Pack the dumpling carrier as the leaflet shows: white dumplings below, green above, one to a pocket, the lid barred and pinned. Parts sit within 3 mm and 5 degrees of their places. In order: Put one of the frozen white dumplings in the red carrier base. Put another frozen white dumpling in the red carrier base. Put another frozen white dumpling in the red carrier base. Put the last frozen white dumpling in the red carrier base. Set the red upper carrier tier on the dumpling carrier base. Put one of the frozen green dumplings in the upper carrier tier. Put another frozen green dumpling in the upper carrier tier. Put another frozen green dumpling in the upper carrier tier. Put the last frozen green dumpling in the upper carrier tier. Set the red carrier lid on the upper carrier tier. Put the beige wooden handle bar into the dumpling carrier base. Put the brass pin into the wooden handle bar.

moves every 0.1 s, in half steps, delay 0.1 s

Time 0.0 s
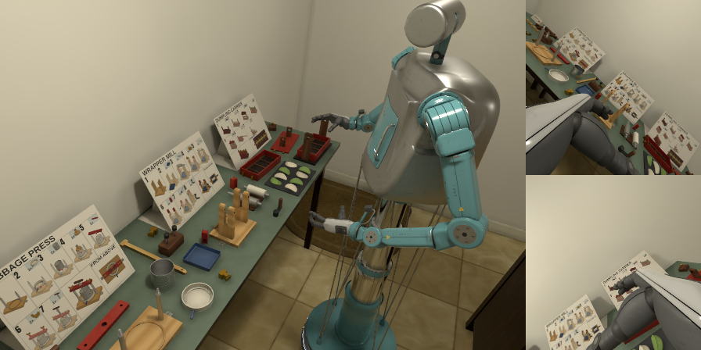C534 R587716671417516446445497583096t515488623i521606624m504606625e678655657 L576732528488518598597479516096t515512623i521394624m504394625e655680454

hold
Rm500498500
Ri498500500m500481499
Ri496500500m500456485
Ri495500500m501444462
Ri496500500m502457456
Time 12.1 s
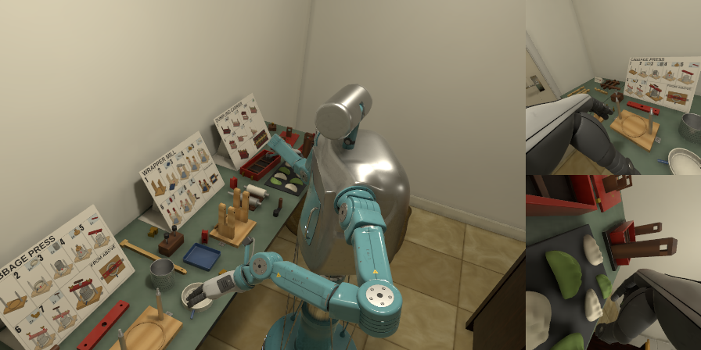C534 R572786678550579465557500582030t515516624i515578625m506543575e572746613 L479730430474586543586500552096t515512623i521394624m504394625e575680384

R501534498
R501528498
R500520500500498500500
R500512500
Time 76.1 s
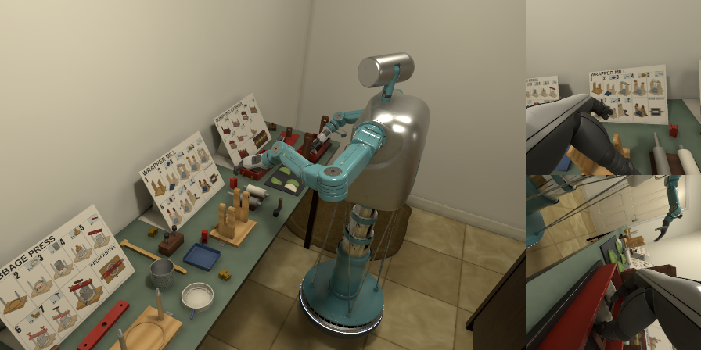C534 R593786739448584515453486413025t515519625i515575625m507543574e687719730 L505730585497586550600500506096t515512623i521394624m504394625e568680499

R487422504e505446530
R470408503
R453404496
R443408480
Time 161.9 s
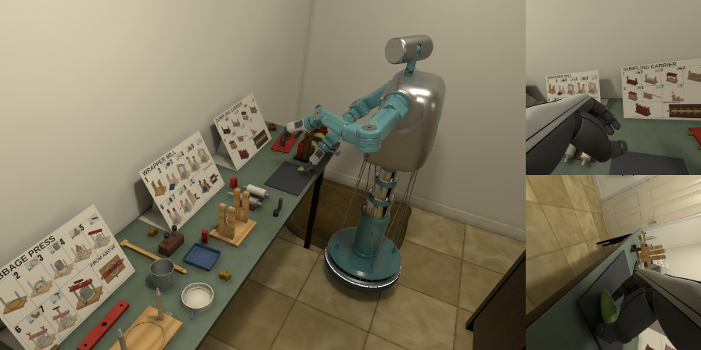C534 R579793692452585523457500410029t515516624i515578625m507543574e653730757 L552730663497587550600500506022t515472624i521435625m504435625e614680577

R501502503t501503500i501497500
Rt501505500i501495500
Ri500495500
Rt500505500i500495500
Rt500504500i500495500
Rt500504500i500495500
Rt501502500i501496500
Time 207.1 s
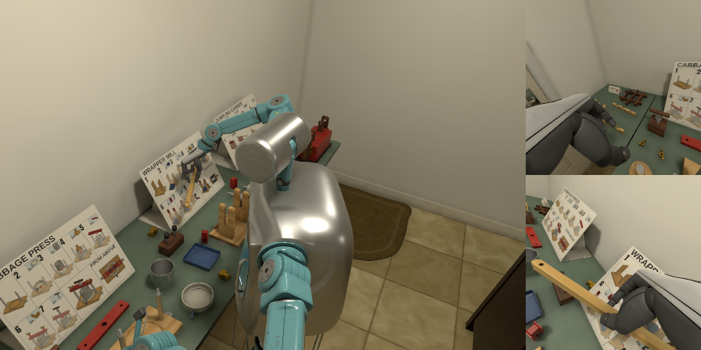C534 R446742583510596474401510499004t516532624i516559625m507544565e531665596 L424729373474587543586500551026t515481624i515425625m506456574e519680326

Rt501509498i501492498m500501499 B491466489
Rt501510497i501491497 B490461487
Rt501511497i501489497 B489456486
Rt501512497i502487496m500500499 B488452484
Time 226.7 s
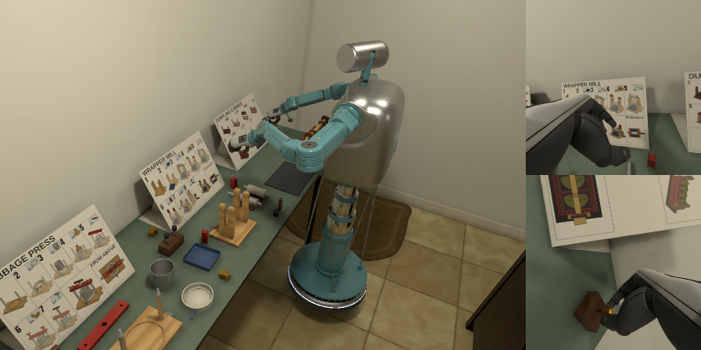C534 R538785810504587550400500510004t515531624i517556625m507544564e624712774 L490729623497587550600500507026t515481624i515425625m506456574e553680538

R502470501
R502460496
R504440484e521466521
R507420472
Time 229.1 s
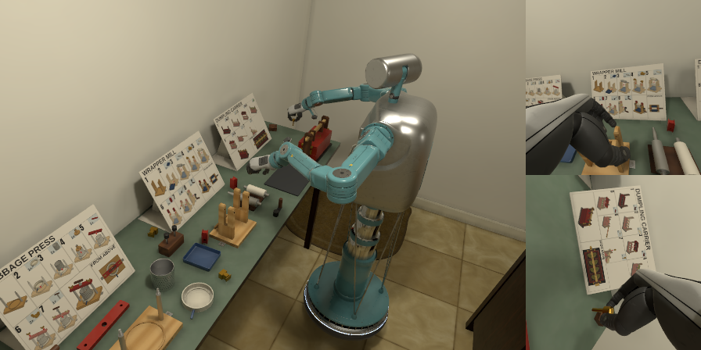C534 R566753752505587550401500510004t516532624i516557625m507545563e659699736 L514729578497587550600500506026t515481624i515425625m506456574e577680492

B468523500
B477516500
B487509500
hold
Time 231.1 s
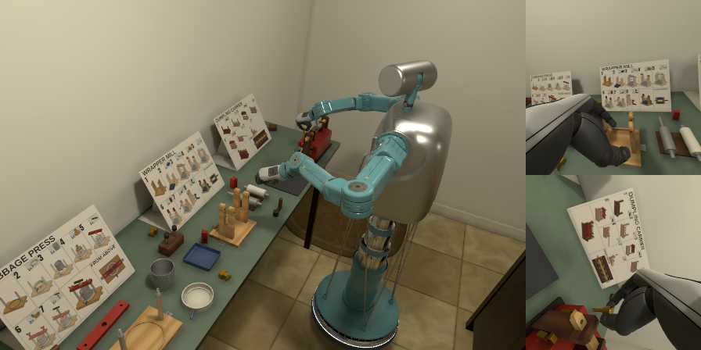C534 R576746715523587545412499547004t516532624i516557625m507545563e650703719 L521729566497587550600500506026t515481624i515425625m506456574e583680480

R523502494498502499500
hold
hold
hold
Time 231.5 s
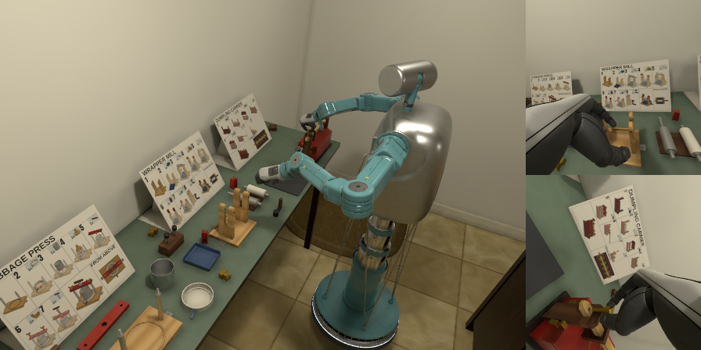C534 R579746714523587544412500548004t516532624i516557625m507545563e652704719 L521729566497587550600500506026t515481624i515425625m506456574e583680480

hold
hold
R501500503
hold
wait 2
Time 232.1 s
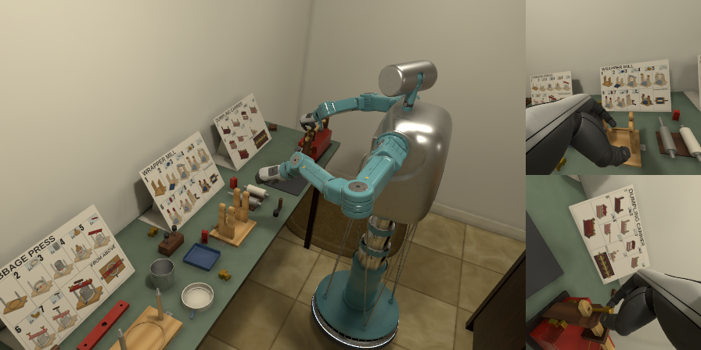C534 R579746715524587544412500548004t516532624i516557625m507545563e652704719 L521729566497587550600500506026t515481624i515425625m506456574e583680480

R500506500502500501500
R500510500504500502500
R500512500
R500512500
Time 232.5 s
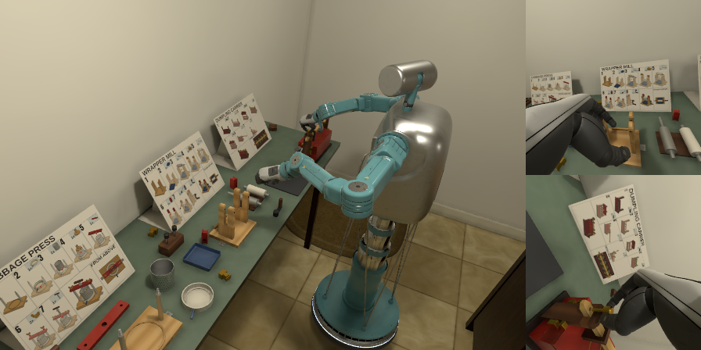C534 R579747715523586545412499548004t516532624i516557625m507545563e652704719 L521729566497587550600500506026t515481624i515425625m506456574e583680480

R500510500
R500508500
R500506500
hold
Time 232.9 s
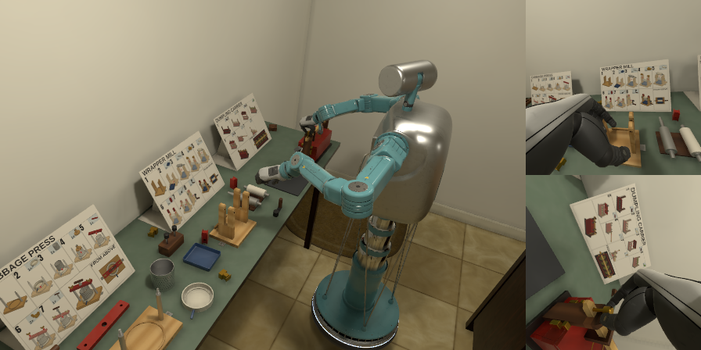C534 R579749715523586545412499548004t516532624i516557625m507545563e653705719 L521729566497587550600500506026t515481624i515425625m506456574e583680480

hold
hold
R500510500
R500522500
R500528500
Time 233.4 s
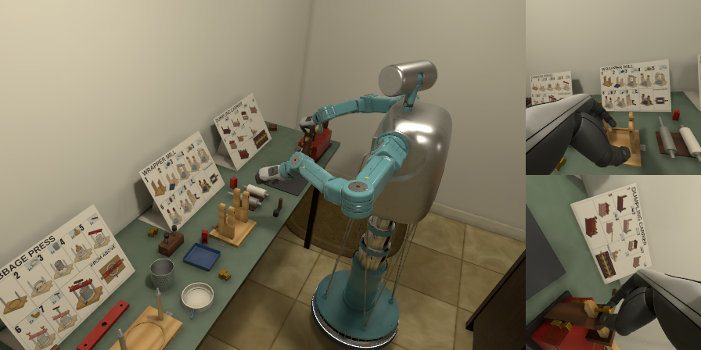C534 R579752715523586545412499548004t516532624i516557625m507545563e653706719 L521729566497587550600500506026t515481624i515425625m506456574e583680480

R500524500
R500514500
hold
hold
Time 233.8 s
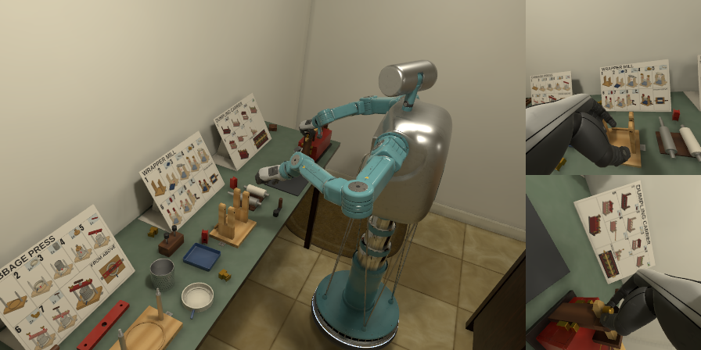C534 R579755715523586545412499548004t516532624i516557625m507545563e653708718 L521729566497587550600500506026t515481624i515425625m506456574e583680480

hold
Rt500505499i500495499
Rt501500500i500499500
Rt500499500i500501500
R500500500t500498500i500501500
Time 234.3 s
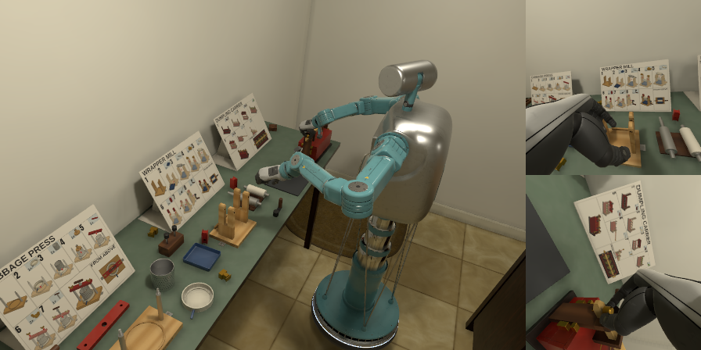C534 R579755715523586545412499548005t517531624i516558626m507545563e653708718 L521729566497587550600500506026t515481624i515425625m506456574e583680480

Rt500498500i500502500
Rt500497500i500503500
Rt500496500i500505499
Rt499498500i499506499m500500502
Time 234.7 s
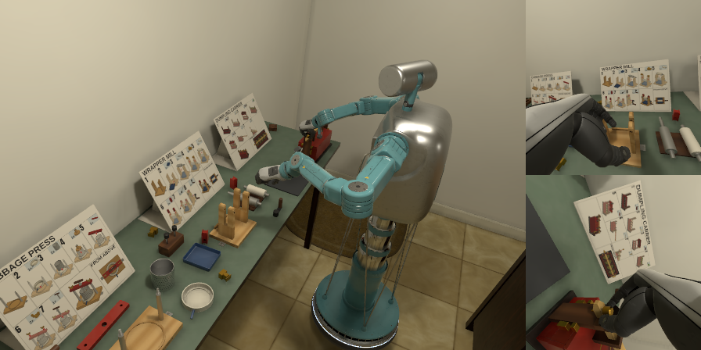C534 R579755715523586545412499548009t516528624i516560626m507545563e653708718 L521729566497587550600500506026t515481624i515425625m506456574e583680480

Rt499500500m500500504
Ri499503500m500499504
R499494497m500499507
R496480494
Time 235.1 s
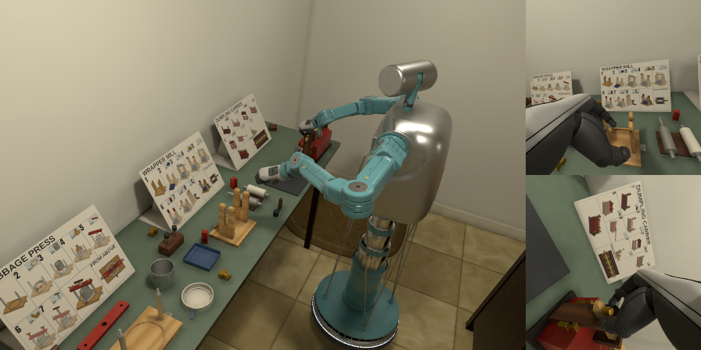C534 R579755714523586545412499548012t516527624i515566625m507544568e653708718 L521729566497587550600500506026t515481624i515425625m506456574e583680480

R493466487m500500505
R491458482
R489446481t500494500i500507500m499500502e478478500
R488430483t500492500i500509500m499500502e473470500
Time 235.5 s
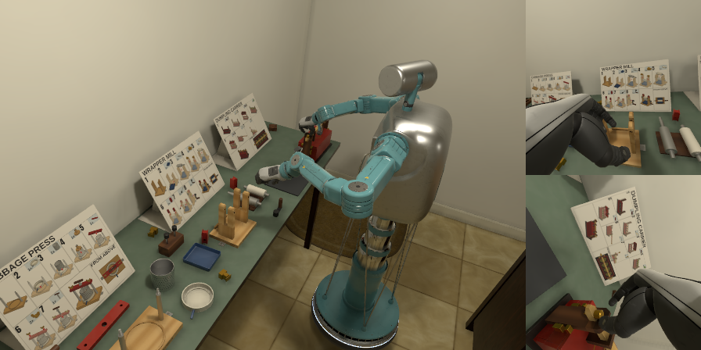C534 R578748712523586545412499548012t516527624i515566625m507544572e651706718 L521729566497587550600500506026t515481624i515425625m506456574e583680480

R495422479e474470498
R510426471m500500501e480474499
R517442466i500501500
R515460465
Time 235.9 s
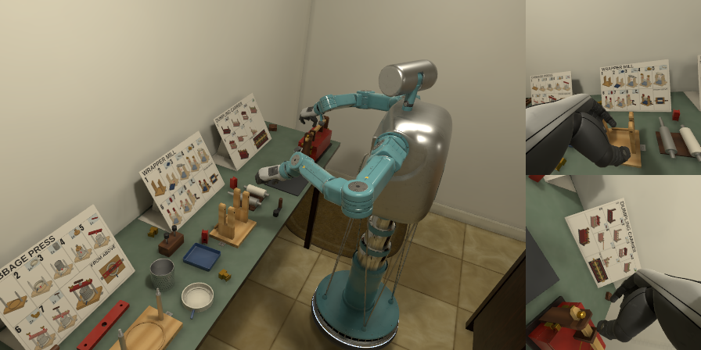C534 R578732707523586545412498547024t515520624i515575625m506544574e646700718 L520729566497587550600500506026t515481624i515425625m506456574e583680480

R511478474
hold
R502498496
R500500500
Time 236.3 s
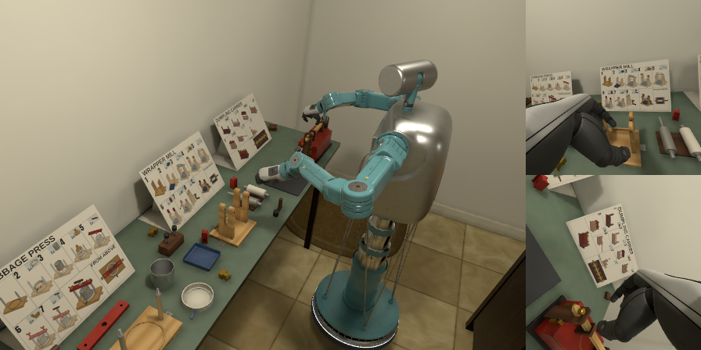C534 R580728702523586545412499548024t515520624i515575625m506544574e643699717 L521729566497587550600500506026t515481624i515425625m506456574e583680480

hold
hold
hold
hold
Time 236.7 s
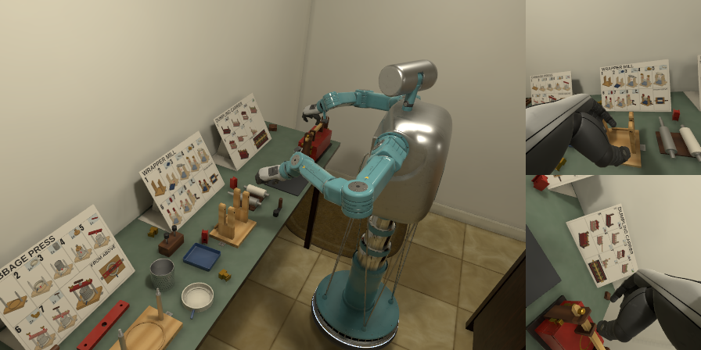C534 R580728702523586545412499548024t515520624i515575625m506544574e643699717 L521729566497587550600500506026t515481624i515425625m506456574e583680480

hold
hold
hold
hold
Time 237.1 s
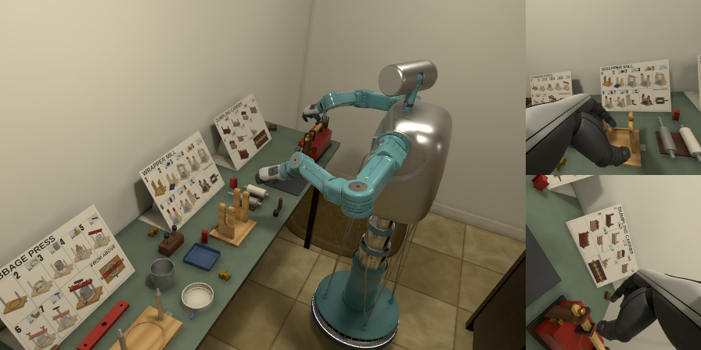C534 R580728702523586545412499548024t515520624i515575625m506544574e643699717 L521729566497587550600500506026t515481624i515425625m506456574e583680480

done
